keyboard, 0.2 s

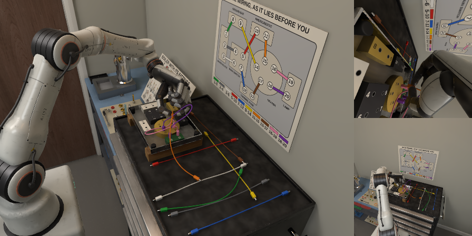R -15 633 847, -8 60 -80, 99 0 -10, 0, tips 25 53 155, 26 80 156, 9 63 96, -14 59 85, -30 57 77. Base. Camera 740, 0 60 80, 100 0 0

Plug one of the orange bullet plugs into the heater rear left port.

> a1 f13 s3 thumb 0 2 -1 index 1 -2 -1 middle 0 0 -2 ring 0 0 -1 little 0 0 -1
